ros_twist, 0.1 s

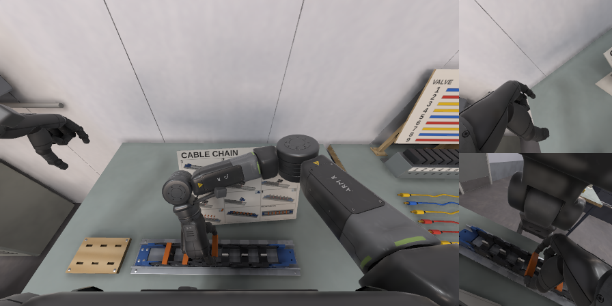R 175 49 96, 6 -32 -94, -100 -2 -6, 34, tips 15 13 124, 15 80 125, 7 45 63, -10 43 56, -22 41 51. L 339 402 334, 1 0 -100, -100 1 -1, 48, tips 15 -3 124, 15 -90 126, 7 -43 74, -10 -40 66, -22 -39 60. Base. Head 0 48. Camera 69 4 627, 67 0 -74, 0 -100 0

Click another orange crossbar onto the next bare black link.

right_twist: {linear: {x: -0.031, y: 0.070, z: -0.023}, angular: {x: -0.02, y: -0.04, z: -0.04}}
right_gripper: {position: 0.019}
right_thumb: {thumb_x: 0.000, thumb_y: 0.000, thumb_z: 0.000}
right_index: {index_x: 0.000, index_y: 0.000, index_z: 0.000}
right_middle: {middle_x: 0.000, middle_y: 0.000, middle_z: 0.000}
right_ring: {ring_x: 0.000, ring_y: 0.000, ring_z: 0.000}
right_little: {little_x: 0.000, little_y: 0.000, little_z: 0.000}
left_twist: {linear: {x: 0.000, y: 0.000, z: 0.000}, angular: {x: 0.00, y: 0.00, z: 0.00}}
left_gripper: {position: 0.048}
left_thumb: {thumb_x: 0.000, thumb_y: 0.000, thumb_z: 0.000}
left_index: {index_x: 0.000, index_y: 0.000, index_z: 0.000}
left_middle: {middle_x: 0.000, middle_y: 0.000, middle_z: 0.000}
left_ring: {ring_x: 0.000, ring_y: 0.000, ring_z: 0.000}
left_little: {little_x: 0.000, little_y: 0.000, little_z: 0.000}
cmd_vel: {linear: {x: 0.000, y: 0.000}, angular: {z: 0.00}}
head: {pan: 0.00, tilt: 0.00}
